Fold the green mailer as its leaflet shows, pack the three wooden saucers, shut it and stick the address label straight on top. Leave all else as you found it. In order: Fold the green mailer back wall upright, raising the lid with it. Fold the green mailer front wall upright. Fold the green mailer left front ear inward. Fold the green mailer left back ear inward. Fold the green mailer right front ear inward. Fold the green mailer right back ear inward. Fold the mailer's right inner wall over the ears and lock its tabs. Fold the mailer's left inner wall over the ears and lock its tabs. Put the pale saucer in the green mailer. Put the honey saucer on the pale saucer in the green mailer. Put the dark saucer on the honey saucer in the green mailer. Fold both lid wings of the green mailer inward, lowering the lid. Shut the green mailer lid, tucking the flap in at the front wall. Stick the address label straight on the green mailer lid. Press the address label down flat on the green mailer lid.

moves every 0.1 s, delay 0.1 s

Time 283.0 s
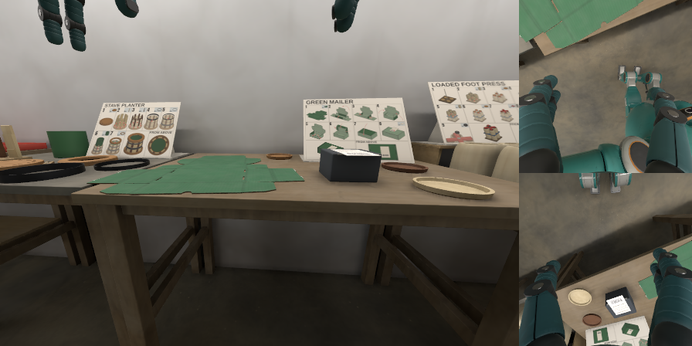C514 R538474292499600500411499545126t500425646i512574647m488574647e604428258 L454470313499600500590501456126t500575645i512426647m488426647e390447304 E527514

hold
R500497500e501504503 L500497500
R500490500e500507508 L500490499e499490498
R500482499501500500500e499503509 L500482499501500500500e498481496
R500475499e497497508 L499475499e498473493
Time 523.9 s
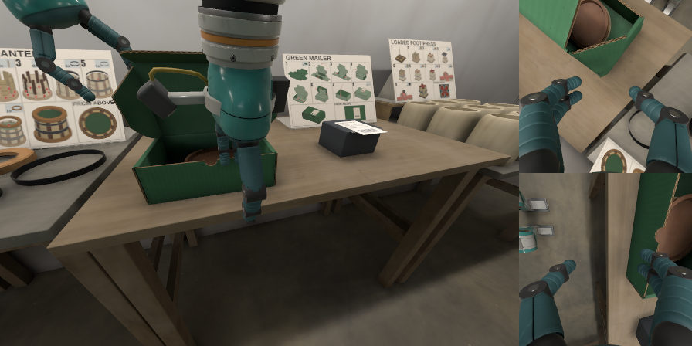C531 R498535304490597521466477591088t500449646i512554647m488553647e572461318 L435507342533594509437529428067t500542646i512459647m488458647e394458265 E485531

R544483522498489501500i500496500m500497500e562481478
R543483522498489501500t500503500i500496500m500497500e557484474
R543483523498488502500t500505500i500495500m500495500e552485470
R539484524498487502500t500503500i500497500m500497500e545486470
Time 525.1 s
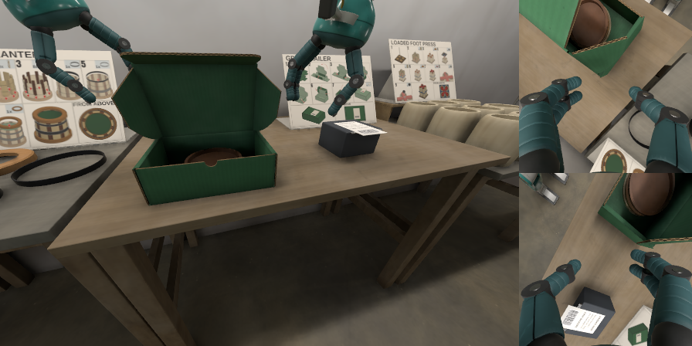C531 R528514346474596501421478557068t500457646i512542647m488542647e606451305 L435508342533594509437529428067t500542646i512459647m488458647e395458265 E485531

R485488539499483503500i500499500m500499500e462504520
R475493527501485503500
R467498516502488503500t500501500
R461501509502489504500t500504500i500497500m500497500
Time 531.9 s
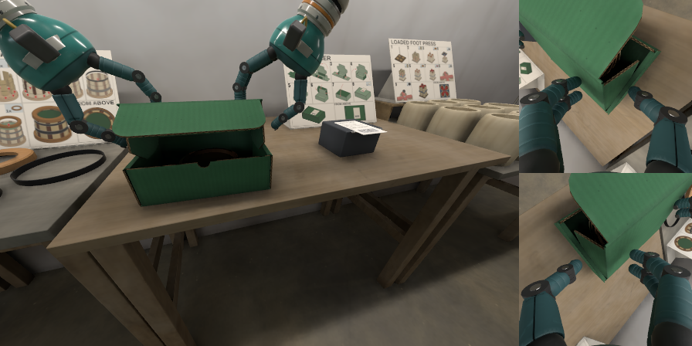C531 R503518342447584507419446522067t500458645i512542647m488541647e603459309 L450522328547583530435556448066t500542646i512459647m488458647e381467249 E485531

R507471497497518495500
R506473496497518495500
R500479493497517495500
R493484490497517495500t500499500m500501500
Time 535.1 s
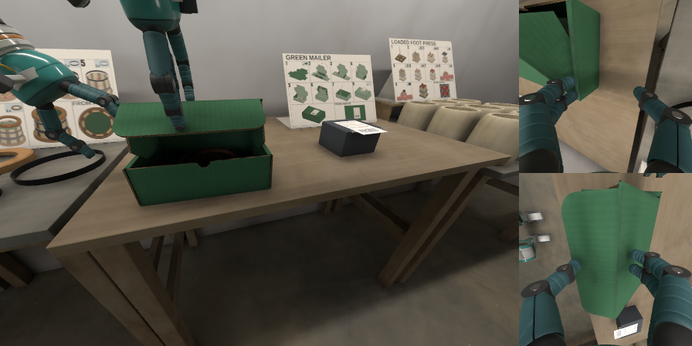C531 R473513321495597522474478594069t500456645i512542647m488542647e550444316 L428531334544589510413545479080t500549646i512452647m488452647e386472255 E485531

L501502501
L506508503
L511514505
L510516504
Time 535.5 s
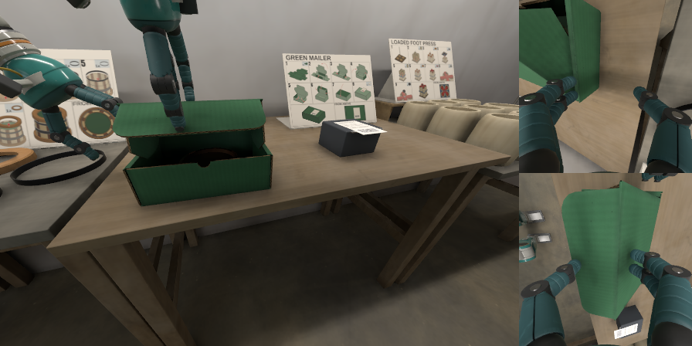C531 R473513321495597522474478594069t500456645i512542647m488542647e550444316 L430533335544589511413545479080t500549646i512452647m488452647e387472256 E485531

L506514502
L502513501
R500501500 L500511500
R499507502503500501500 L500510500
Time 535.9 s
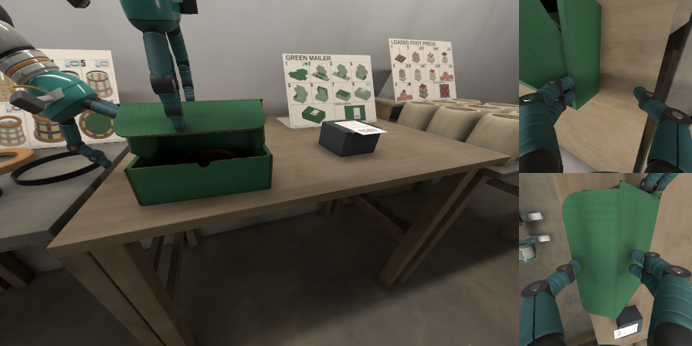C531 R473513321495597522474478594069t500456645i512542647m488542647e550444316 L432538336545589511414546479082t500549646i512450646m488450647e388476258 E485531

R498512505506500501500 Li500503501m500503500
R497513508506500501500 L501508500i500504501m500505500
R497512510505500501500 Li500505501
R497510513502500501500 Lm500506500
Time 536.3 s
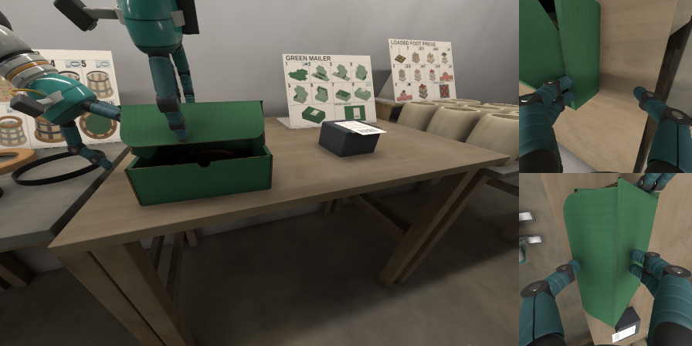C531 R472518323493596528474471592070t500456645i512542647m488542647e549446316 L432538336546588512414548480083t500549646i512449646m488449646e388477257 E485531

R497508514498500500500 L501508500499500503500i500506501
R497508515494500499500 Lm500507501
R497509514493500499500t500503500 Li500507502
R498506509496500499500 Lm500508501
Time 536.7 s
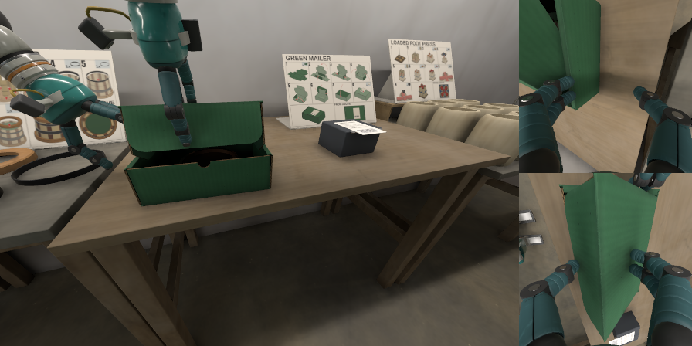C531 R471522329494597524474475593071t500454645i512542647m488542647e548449317 L432538336546588512414548480083t500549646i512449646m488449646e388477258 E485531

Li500508502
R500501502500500500500t500504500
Li500508501m500509500
Rt500504500 Li500509501
R500505502t500504500 Lm500509500
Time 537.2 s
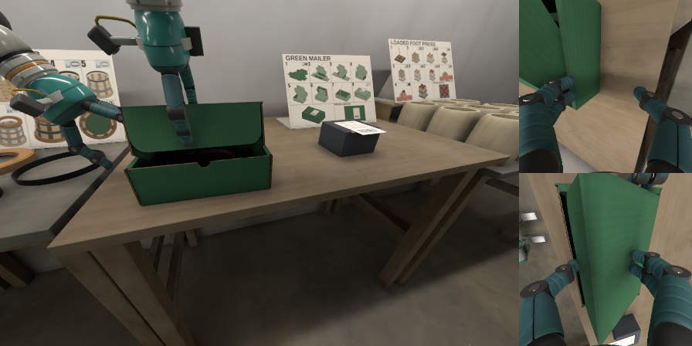C531 R471523330495598522474478594070t500455645i512542647m488542647e547451317 L432538336546588512414548480082t500549646i512450646m488450647e388477258 E485531

R500510502
R500512500t500504500 Li500509501m500509500
R500512499
R501511496t500505500
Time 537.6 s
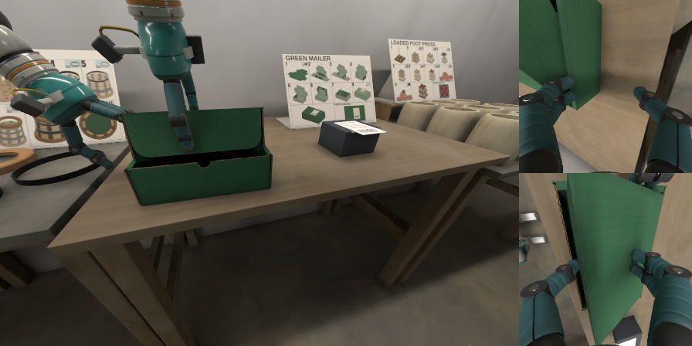C531 R471525330495597522474477594071t500455645i512543647m488543647e547453317 L432538337547588512415548480082t500549646i512451646m488451646e388477258 E485531

R502510494 Li500510502m500509501
R501507496
Rt500504500i500498500m500499500 Lm500510501
Rt500505500i500495500m500495500 Lm500510500
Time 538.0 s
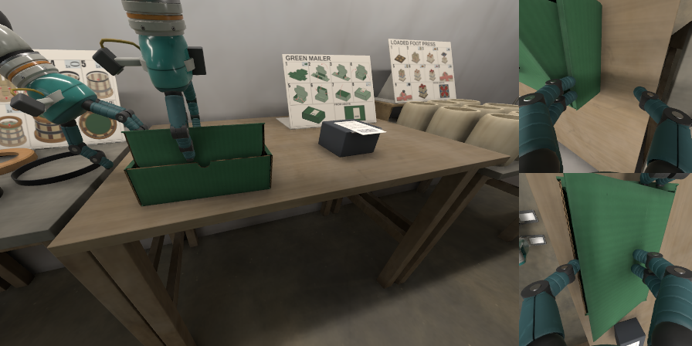C531 R471528328494597523474477594073t500456645i512546647m488545647e547454317 L432538337547588512415548480081t500549646i512451647m488451647e388477258 E485531

Rt500506500i500494500m500494500 Li500510501
R501502499
R505497494501498499500
R509492487503496499500e507487499
R511492483503496500500t500505500i500493500m500494500
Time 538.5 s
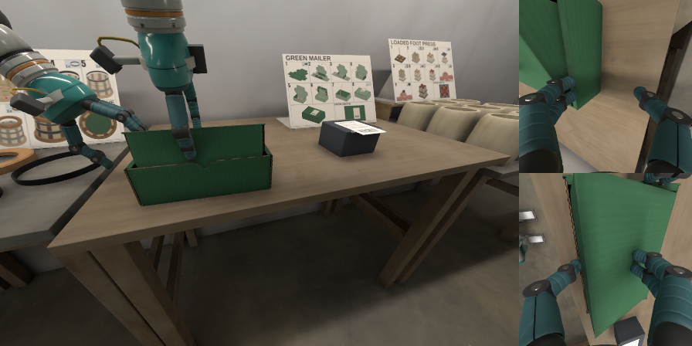C531 R472528326494597523473476593069t500458646i512545647m488544647e548453317 L432538336547588512415548480081t500549646i512452647m488452647e388477258 E485531

R510496481503498501500t500496500i500499500m500501500
R509504484502499500500i500502500 L499510499
R506507489502500500500
Rm500501500 Li500510500
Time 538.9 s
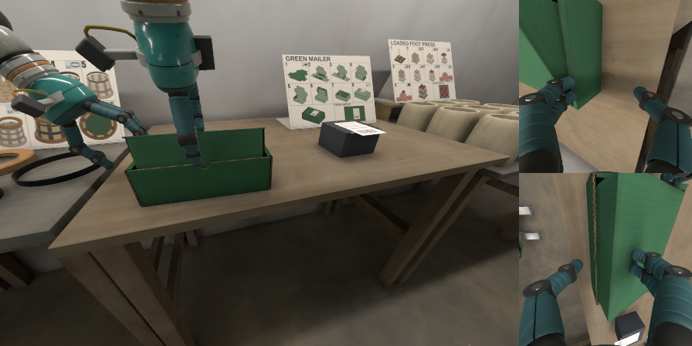C531 R477527318493596528469471591068t500458646i512544647m488543647e551450317 L432538336547588512415548480080t500549646i512452647m488452647e388477258 E485531

Lm500508500
R500501501500500500500t500499500 L500501501500500500500
Ri500497500 Li500509500
Rm500499500
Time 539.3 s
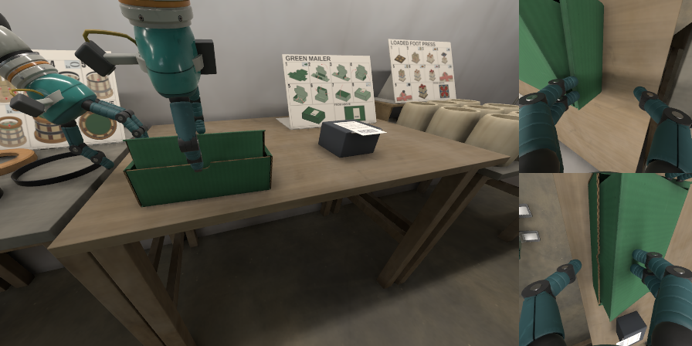C531 R477527318492595530470469590071t500457646i512545646m488544647e552450317 L432538336548587512416550481076t500549646i512455647m488457647e388477257 E485531

Ri500496500 Li500505500m500497500
Rm500499500 Lm500494500
Li500504500m500493500
R500502499 L498506499499500503500i500503500m500495500
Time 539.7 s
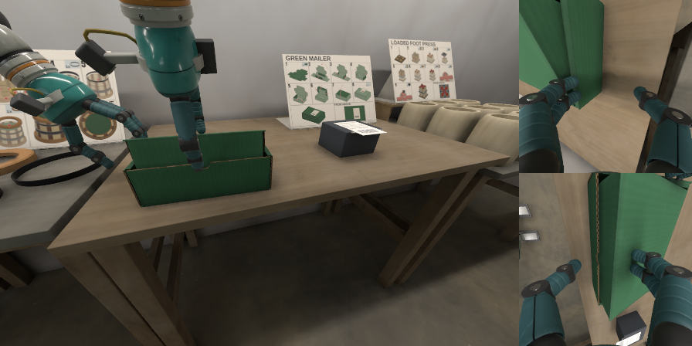C531 R477527318492595530470469590070t500456646i512544646m488543647e552450317 L432538336548587512415549481077t500550646i512455647m488456647e388477257 E485531

R501504497499500499500i500496500 L497511499498499505500m500495500
R502509495 L498512499i500504501m500496500
R503515495
R503517496500500500500 L500510499499500503500i500508501
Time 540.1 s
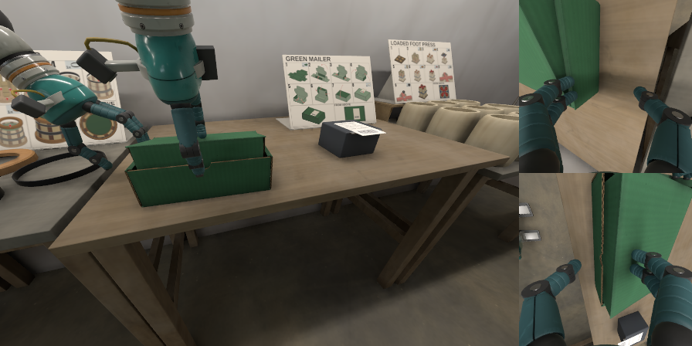C531 R478530316493595529470470590070t500456646i512544646m488543647e551451317 L431539336546588511414547480082t500550646i512449646m488451647e389477258 E485531

R503516498 Li500510501
R502515498i500495500
R502514498500500500500 Li500511502m500501500
R501510499 Li500512502
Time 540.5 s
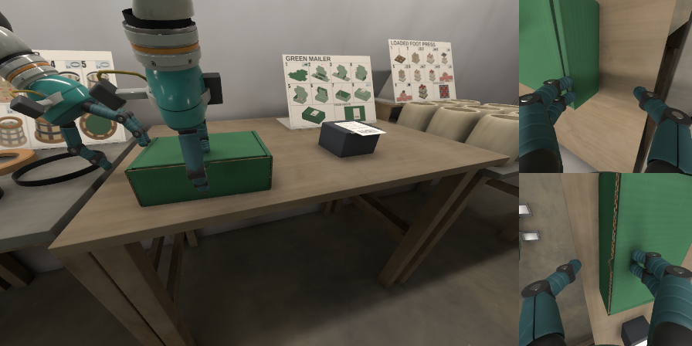C531 R479536315493595530470470590070t500456646i512543646m488543647e551455318 L431539336546588512414547480082t500549646i512449646m488451647e388477257 E485531

R501505500
Ri500495501 Li500513502m500501500
hold
Ri500494501 Li500514501
